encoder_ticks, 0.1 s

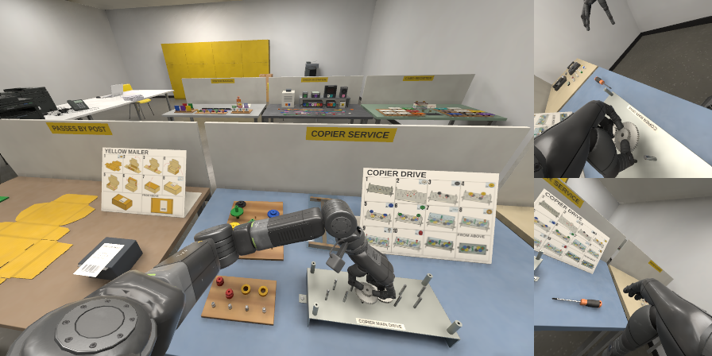R joints -31 63 45 131 57 -52 22, 406 -413 221, 42 2 -91, 91 4 42, 96, tips 15 -12 123, 21 106 124, 4 106 125, -13 107 122, -28 104 102. L joints 54 29 -53 100 74 -75 -24, 445 33 97, 0 0 -100, -18 98 0, 9, tips 18 -30 106, 18 -63 109, 6 -45 63, -10 -43 56, -22 -42 51. Torso joints 295. Base. Head 38 30. Camera 82 54 609, 66 53 -52, 62 -79 -2
1698,2762,2556,3538,2695,1456,2299,96,15,-12,123,21,106,124,4,106,125,-13,107,122,-28,104,102,2668,2378,1441,3187,2892,1196,1771,9,18,-30,106,18,-63,109,6,-45,63,-10,-43,56,-22,-42,51,295,0,0,2048,2480,2388

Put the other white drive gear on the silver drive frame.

1698,2762,2556,3538,2694,1455,2300,96,15,-12,123,21,106,124,4,106,125,-13,107,122,-28,104,102,2668,2378,1441,3185,2892,1195,1770,0,17,-35,104,19,-55,105,6,-44,63,-11,-42,56,-22,-42,51,295,0,0,2048,2480,2389
